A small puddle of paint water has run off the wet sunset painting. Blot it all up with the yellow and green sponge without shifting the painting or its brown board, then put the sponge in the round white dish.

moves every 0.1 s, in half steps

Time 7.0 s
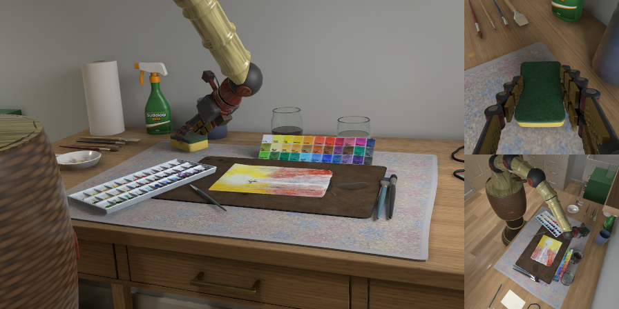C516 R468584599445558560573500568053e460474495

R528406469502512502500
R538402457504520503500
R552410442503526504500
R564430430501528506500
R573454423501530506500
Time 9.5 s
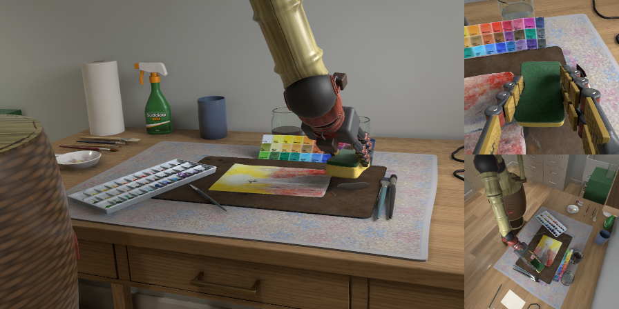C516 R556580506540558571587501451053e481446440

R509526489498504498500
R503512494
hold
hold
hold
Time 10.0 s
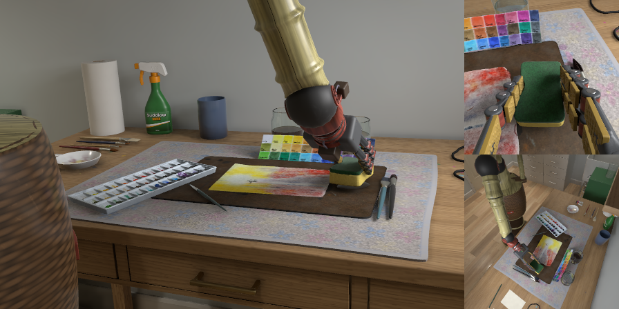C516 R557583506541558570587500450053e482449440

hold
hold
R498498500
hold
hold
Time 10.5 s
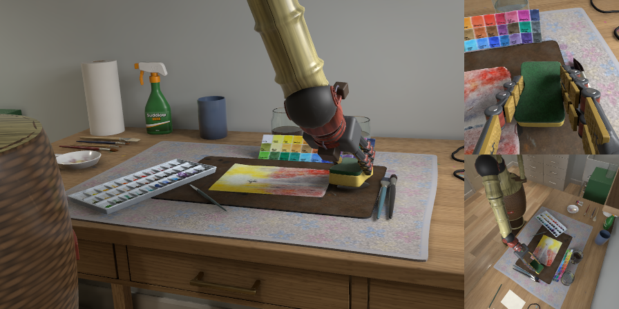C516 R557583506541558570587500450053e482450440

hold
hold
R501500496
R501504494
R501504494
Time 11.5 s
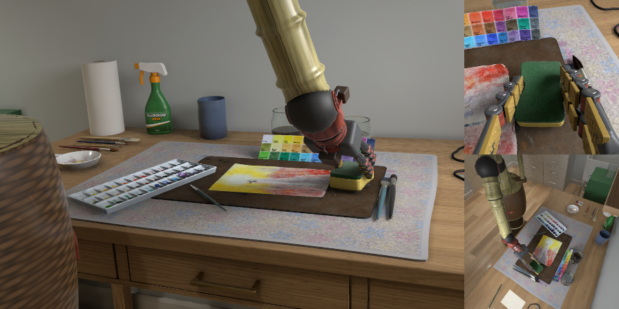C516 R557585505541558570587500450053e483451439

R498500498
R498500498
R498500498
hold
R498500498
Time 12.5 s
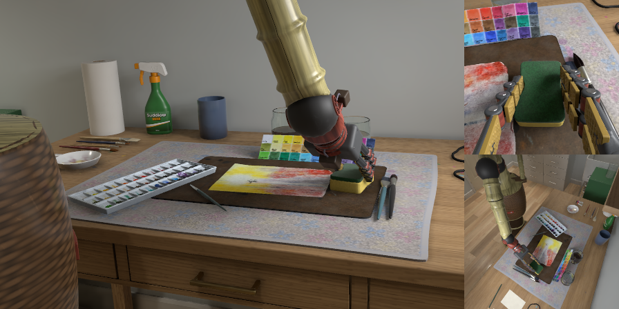C516 R557587505541558570587500450053e484453440

R498502498
R498504498
R498496498
hold
hold
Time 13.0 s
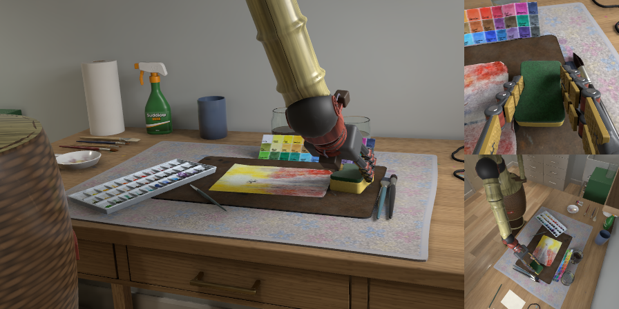C516 R557587505541558570587500450053e484453440

hold
hold
hold
R498484498
R500476498502496500500
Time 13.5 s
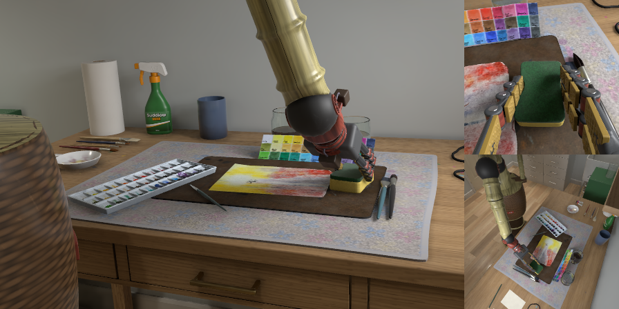C516 R557586505541558570587500450053e483452440

R504472499502488500500
R508480497500480500500
R511490495500478500500
R509502495500476500500
R507510495502480500500
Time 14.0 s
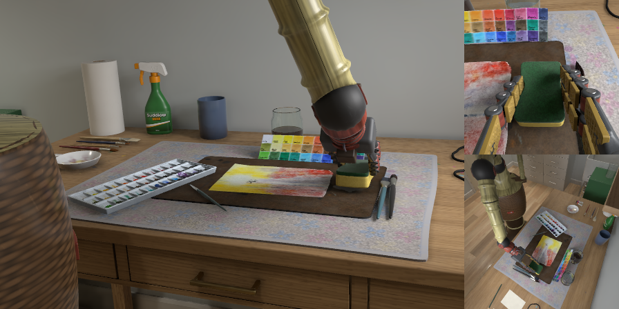C516 R559584505528558576594500466053e487452436

R507512495502486500500
R501510496500492500500
R498504498
R498502500
hold
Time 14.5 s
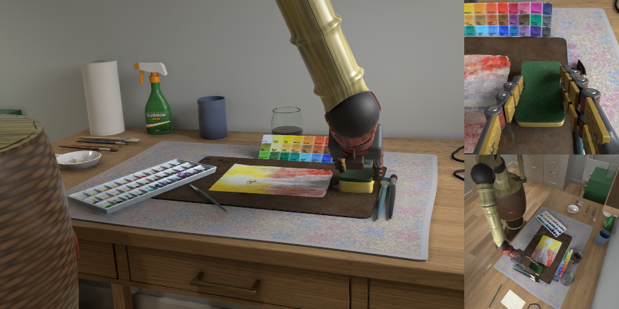C516 R560587504524558578596500471053e490456435

R498500498
hold
hold
R498498500
hold
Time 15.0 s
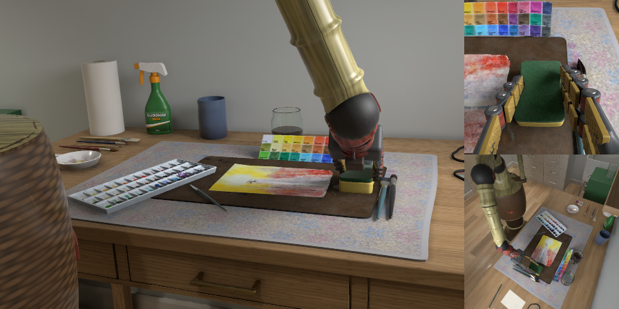C516 R560587504524558578596500471053e490457435

hold
hold
R488470502
R475444509
R455422518502500500500
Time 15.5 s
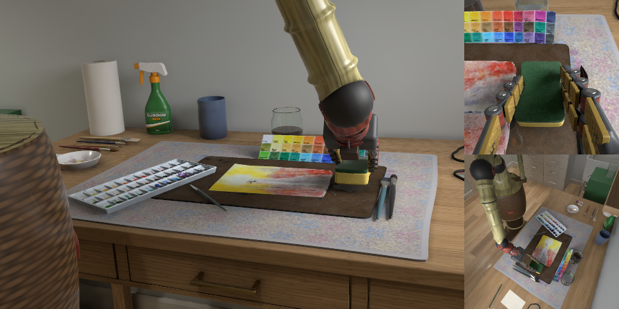C516 R557580505524558578596500470053e488452435

R434424528502498502500
R417436535502496502500
R404454542501494504500
R398472543501492506500
R398484543501492508500
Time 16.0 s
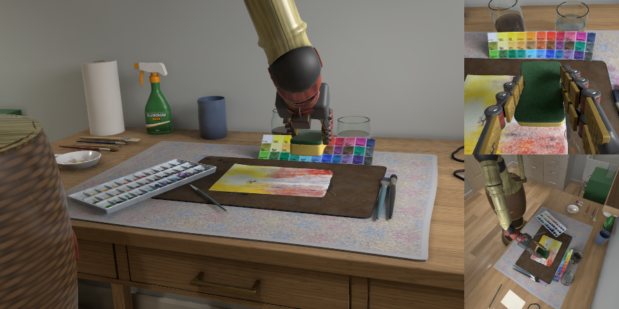C516 R534568515520558579596503474053e476436440

R396492543501492508500
R396496543499490506500
R396496543499488504500
R394496543499488506500
R394496543499488506500
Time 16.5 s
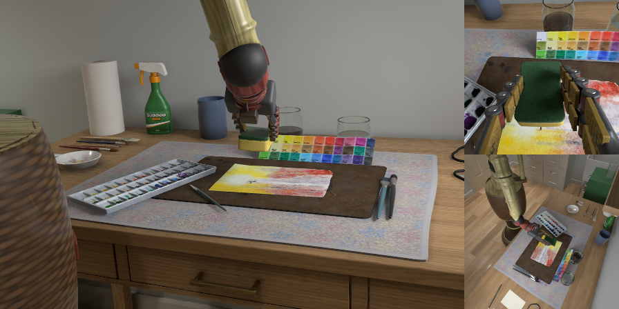C516 R510568526511559580598507481053e465431449

R394496543499488504500
R396496543500488502500
R396496543500488502500
R396496541500486502500
R396496541502484502500
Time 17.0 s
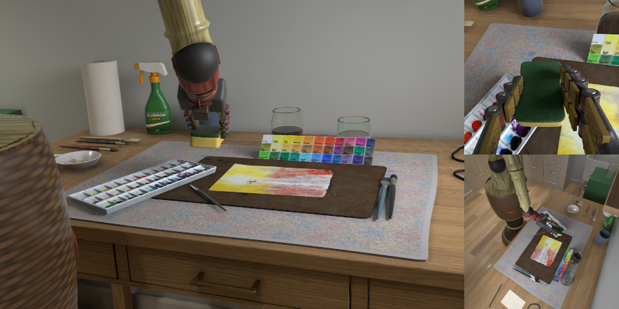C516 R481568539501561580599509492053e453428458

R396496541502484500500
R396498543500484500500
R396494543500484498500
R396496541500484498500
R394498541502484498500
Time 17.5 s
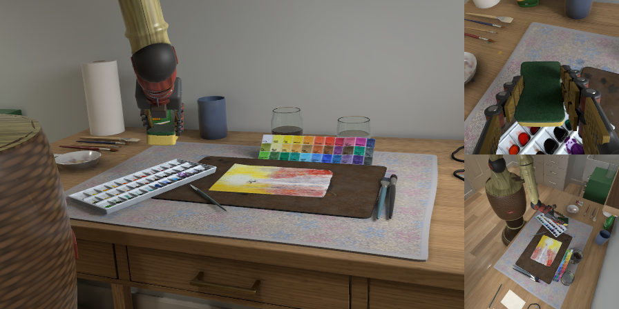C516 R454568550491561579600508505053e441427466

R396496543502484498500
R396496543503484496500
R398494541504482497500
R396496541504482497500
R396498541504484497500
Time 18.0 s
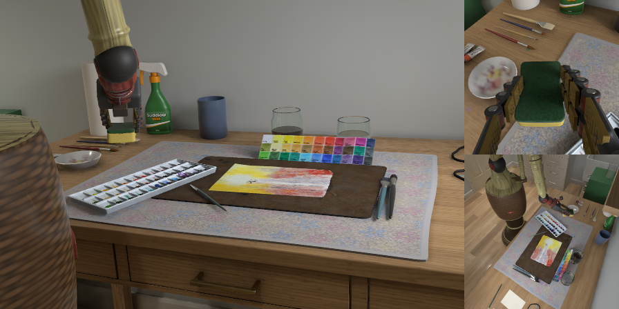C516 R430568561482559578598505518053e427428474

R396502541504484497500
R398506541504484497500
R406512538503486496500
R417520531502488498500
R434526524502490498500
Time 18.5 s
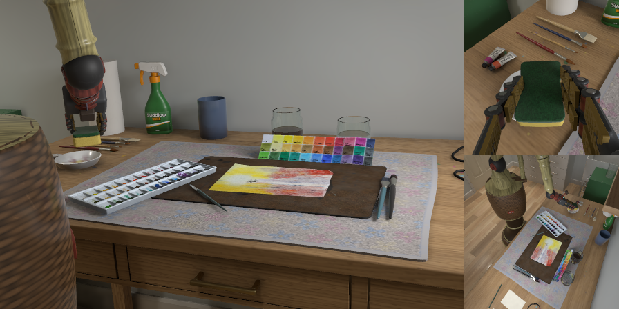C516 R403572572474558577595501531053e414433482

R451530518
R468526510502496500500
R481518504
R494506501
R498500498
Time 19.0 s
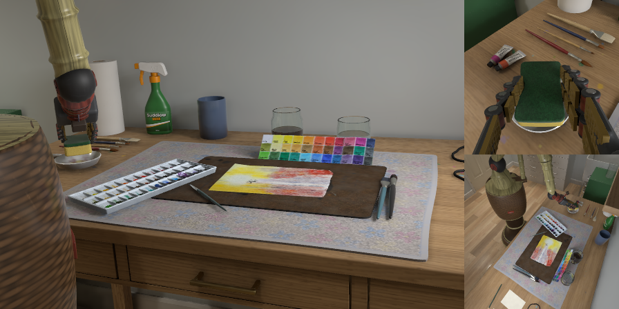C516 R397578575472558577594500534053e410439486

hold
hold
R493514505
R489530511
R491534509
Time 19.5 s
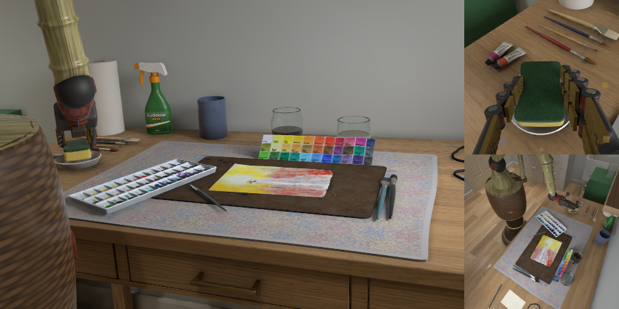C516 R396581576472558577594501534053e409443488

R496522501
R501510496
hold
hold
R498496498
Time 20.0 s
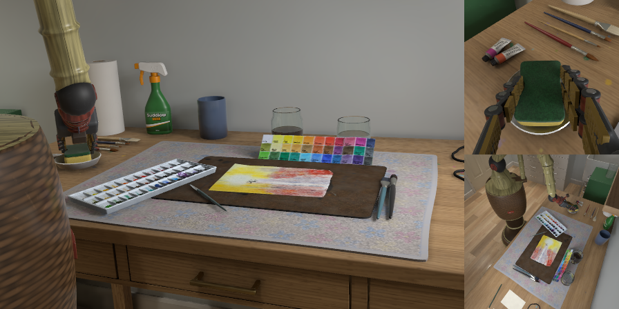C516 R396585577472558577594500534053e409446490

R498496498500500500527
hold
hold
hold
hold
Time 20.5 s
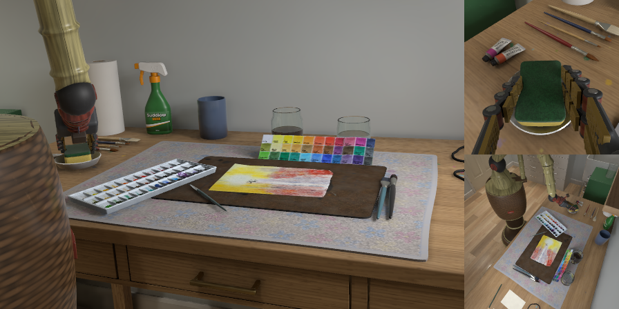C516 R396585577472558577594500534059e409446490

hold
hold
hold
hold
hold
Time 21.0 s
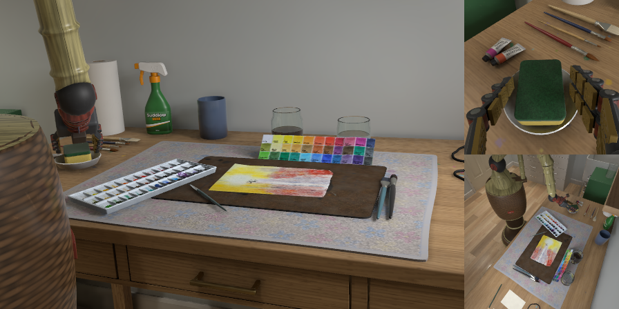C516 R396585577472558577594501534080e409446490

R498492498
R501472494
R504448488
R507424481
R508414473
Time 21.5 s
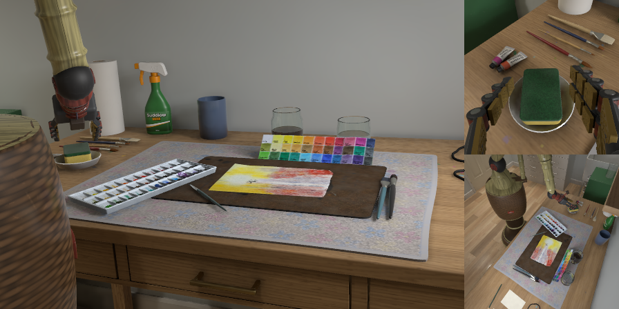C516 R397574574472558577594500534080e409438486

R508416471
R508426469
R508440473
R509450477
R506464483
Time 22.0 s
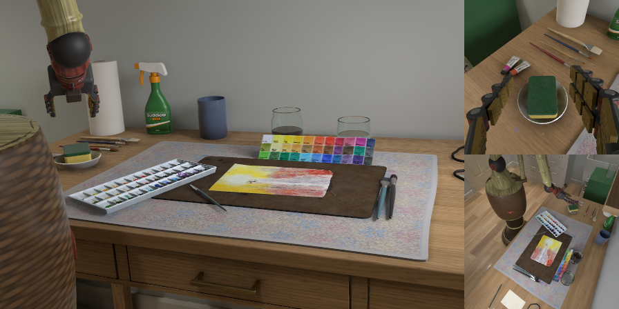C516 R399558567473558577594500533080e410423474

R504474486
R499486492
R499492496
hold
hold
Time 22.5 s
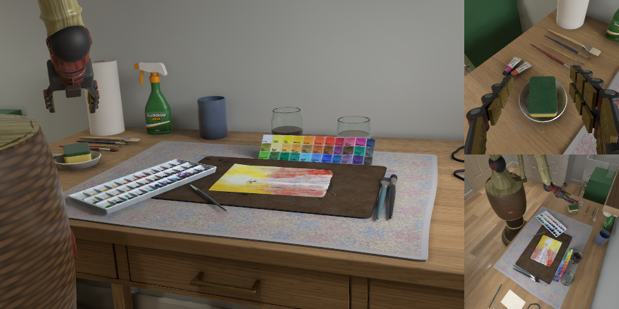C516 R399556566472558577594500534080e410420472

hold
hold
Re501498510
R501496496
hold
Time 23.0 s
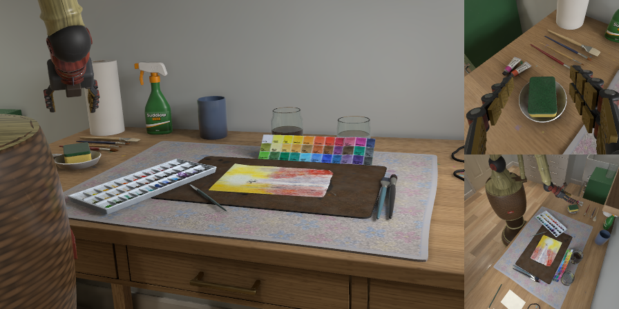C516 R399556566472558577594500534080e410420472

hold
hold
R498496498
hold
hold
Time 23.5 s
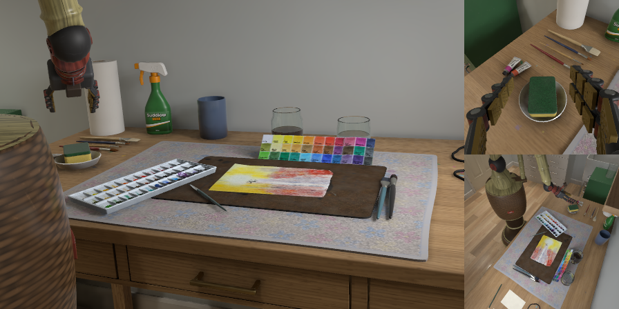C516 R399556566472558577594500534080e410420472

hold
hold
hold
hold
hold
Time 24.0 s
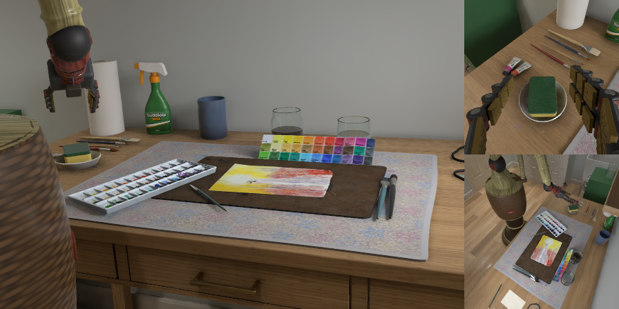C516 R399556566472558577594500534080e410420472

hold
hold
hold
hold
hold
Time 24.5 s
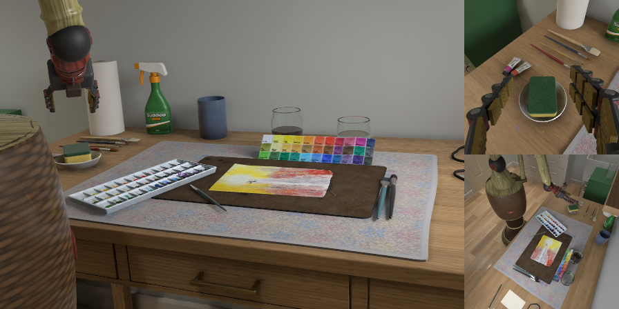C516 R399556566472558577594500534080e410420472

done
